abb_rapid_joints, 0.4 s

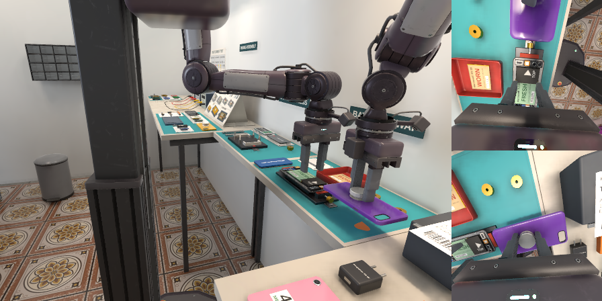R joints 72 37 -110 96 -60 -17 146, 410 -162 76, 0 0 -100, 0 -100 0, 34. L joints 0 -1 -31 92 -30 -93 -18, 373 -5 69, 0 0 -100, -98 -20 0, 38. Torso joints 922. Base. Camera 63 -611 321, 12 94 -31, 99 -12 2
T_ROB_R: MoveAbsJ [71.9,37.3,-109.9,95.7,-60.2,-17.5,146.5], vmax, fine, tool0;
T_ROB_R: g_MoveTo 34.1;
T_ROB_L: MoveAbsJ [0.0,-1.3,-30.9,91.8,-29.6,-92.5,-18.2], vmax, fine, tool0;
T_ROB_L: g_MoveTo 38.4;
Set_torso [922.2];
Set_base [0.0,0.0,0.0];

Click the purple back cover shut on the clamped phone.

T_ROB_R: MoveAbsJ [70.8,29.1,-109.1,94.2,-62.4,-19.0,153.4], vmax, fine, tool0;
T_ROB_R: g_MoveTo 21.7;
T_ROB_L: MoveAbsJ [-10.4,-0.4,-17.7,105.2,-34.6,-96.2,-26.9], vmax, fine, tool0;
T_ROB_L: g_MoveTo 79.8;
Set_torso [923.4];
Set_base [-0.1,-0.1,0.0];
